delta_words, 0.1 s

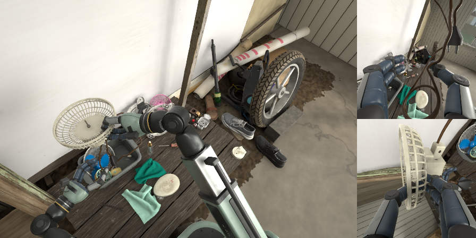R -182 601 363, -88 46 13, 45 89 -7, 0, tips 0 7 138, 12 20 150, -12 18 149. L -235 821 327, 53 4 85, 82 -29 -50, 50, tips 0 35 146, 12 -33 146, -12 -33 147. Camera 1340, 7 82 56, 100 -8 0

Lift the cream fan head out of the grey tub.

R up 2 tipaway 0t500521481i500464482m500467484 L right 0 open 1t500500500i500500500m500500500
